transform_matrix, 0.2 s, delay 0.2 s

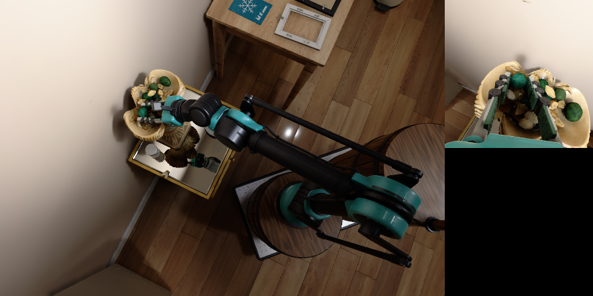R 655 -506 374, 71 -42 -57, -51 -86 0, 36. Camera 523 -132 1294, -7 -19 -98, -94 33 0
matrix: 0.492 -0.510 0.705 0.655 -0.290 -0.860 -0.420 -0.506 0.821 0.002 -0.571 0.374; gripper: 0.036

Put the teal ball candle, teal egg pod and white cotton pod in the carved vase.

matrix: 0.492 -0.510 0.705 0.655 -0.291 -0.860 -0.420 -0.506 0.821 0.002 -0.571 0.374; gripper: 0.051
